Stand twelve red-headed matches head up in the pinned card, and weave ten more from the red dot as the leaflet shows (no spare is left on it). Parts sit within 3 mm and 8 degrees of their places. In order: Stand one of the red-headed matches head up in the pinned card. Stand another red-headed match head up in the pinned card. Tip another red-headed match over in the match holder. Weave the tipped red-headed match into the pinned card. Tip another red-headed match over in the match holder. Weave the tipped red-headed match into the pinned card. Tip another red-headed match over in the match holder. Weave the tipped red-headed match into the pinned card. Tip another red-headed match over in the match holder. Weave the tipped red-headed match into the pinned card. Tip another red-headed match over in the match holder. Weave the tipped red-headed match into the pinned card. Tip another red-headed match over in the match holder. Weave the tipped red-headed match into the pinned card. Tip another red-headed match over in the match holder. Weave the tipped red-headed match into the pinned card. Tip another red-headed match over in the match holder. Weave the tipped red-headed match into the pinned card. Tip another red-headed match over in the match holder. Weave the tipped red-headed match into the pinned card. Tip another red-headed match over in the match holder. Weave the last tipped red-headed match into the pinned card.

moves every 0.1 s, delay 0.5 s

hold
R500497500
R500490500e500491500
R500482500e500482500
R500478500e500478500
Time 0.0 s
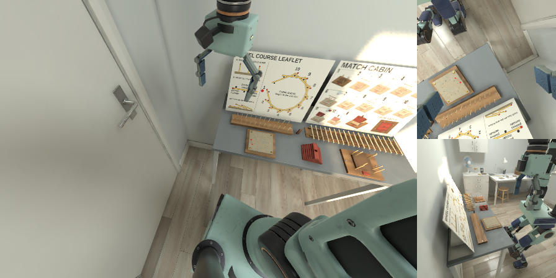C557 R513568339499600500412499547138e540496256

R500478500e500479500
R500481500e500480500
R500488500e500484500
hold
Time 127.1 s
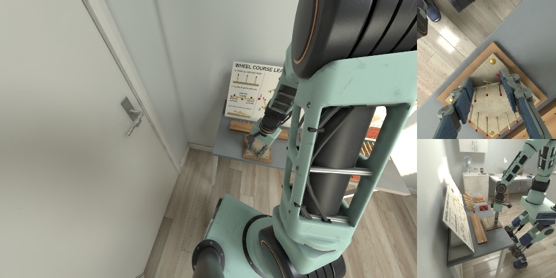C557 R559650334500600500427500569049e535508289

R500491500
R500484500
R500479500
R500479500
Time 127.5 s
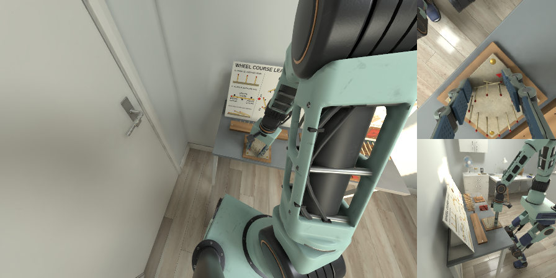C557 R559650334500600500427500569053e535508289

R500483500
R500489500
R500496500
hold
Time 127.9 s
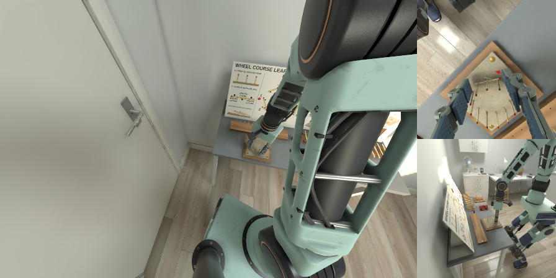C557 R559644334500600500427500569053e535505283

hold
hold
R503493502501494502460
R508487505501487505460
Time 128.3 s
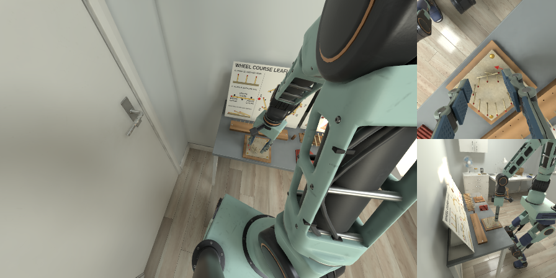C557 R559638334500600500427500569053e535503279

R516488511503478508460
R523492517505470510500
R527496519507465512500e529509518
R526500519509463512500
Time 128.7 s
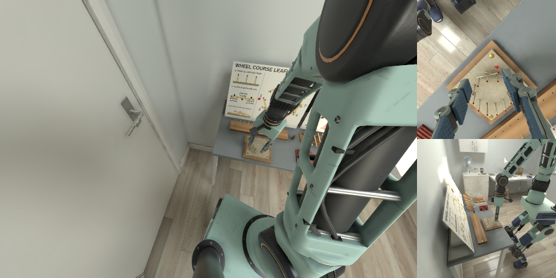C557 R560637334499600501425499566053e537503279

R525502519512462512500
R525503519514462512500
R525503520517463511500
R523504520518464511500
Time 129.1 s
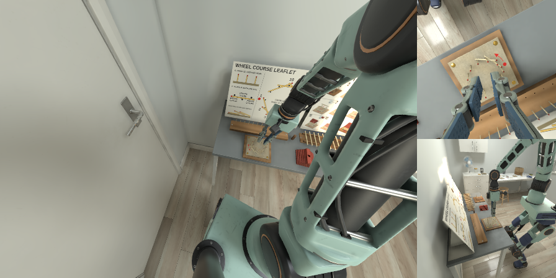C557 R568633341483599504406483529013e547504283

R523504520520465510500
R523505522522466510500
R523505524524467509500e543534513
R523506526525470509500e541538512
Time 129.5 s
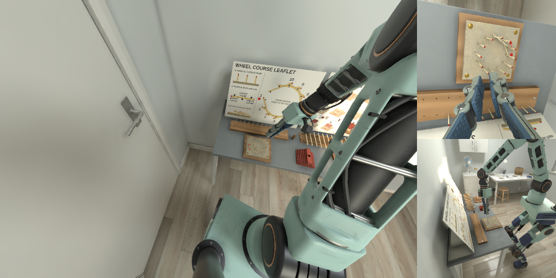C557 R579634350462592508411467469013e565512291

R523509526524473508500
R521513524522478506500
R513518516515487504500
R506520507507495502500
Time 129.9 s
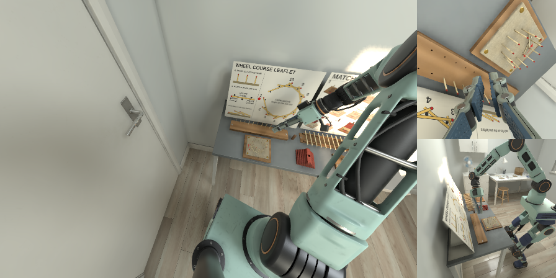C557 R590636360443582512446474420013e584525298

R501517503
R501512501
R500506500
R500503499
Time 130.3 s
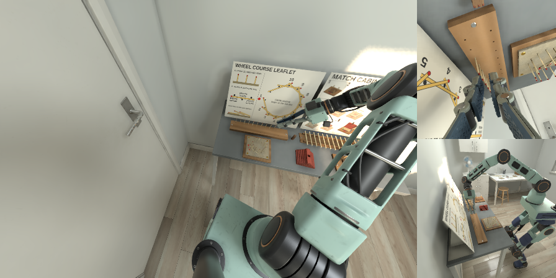C557 R598641369431571515477498403013e599544302

hold
R500501500
hold
hold
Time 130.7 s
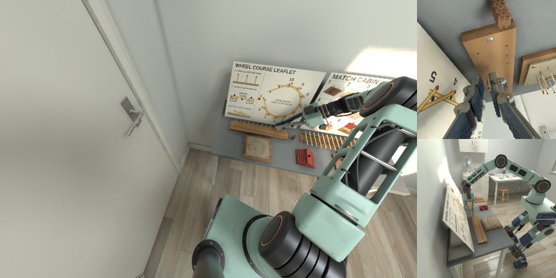C557 R599647370431570516478500402013e601548303

R500500500500500500487
hold
hold
hold
hold
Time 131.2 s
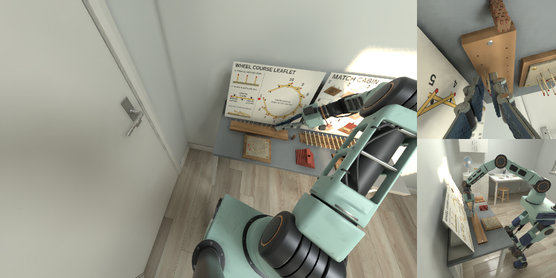C557 R599647370431570516478500403013e601548303

hold
hold
hold
R500490500
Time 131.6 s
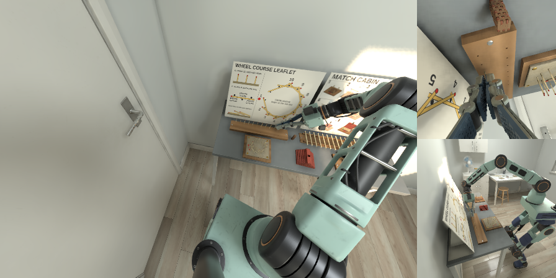C557 R599647370431570516478500403001e601548303

R498479500499500499500
R490471500497501494500
R479469501493501489500
R464476502489502482500
R452488503487503478500e433458505
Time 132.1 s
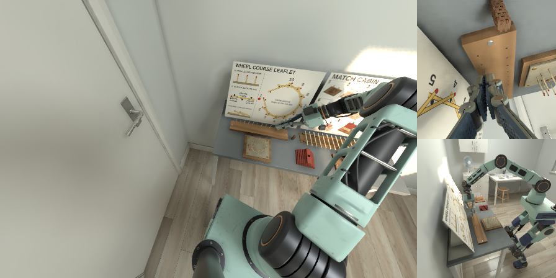C557 R599646370431570516478500403001e601547303

R446493503485505474500
R447494503485505472500
R447494504485505471500
R446495504486506470500
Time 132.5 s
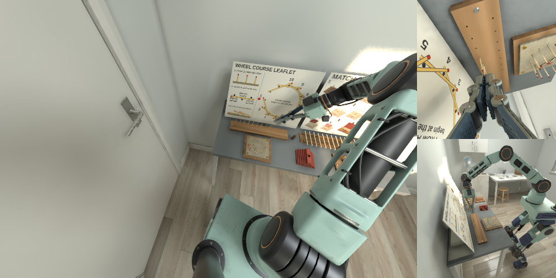C557 R590634370443582510475494403001e587531302

R447496505487506470500
R446498505488506469500
R446502505490506470500e431537518
R450509504491505472500
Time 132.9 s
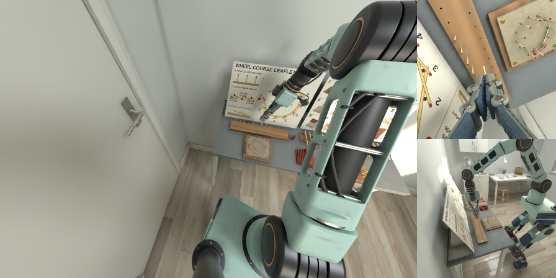C557 R566631371480598493463486408001e555520304

R462524502492505475500
R477538502493504479500
R490540501495502486500
R497533500498501492500
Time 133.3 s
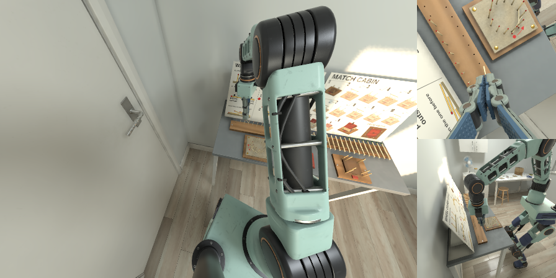C557 R543631373523594475449490414001e525529309

R500522499500501497500
R500513500
R500508500
R500504500
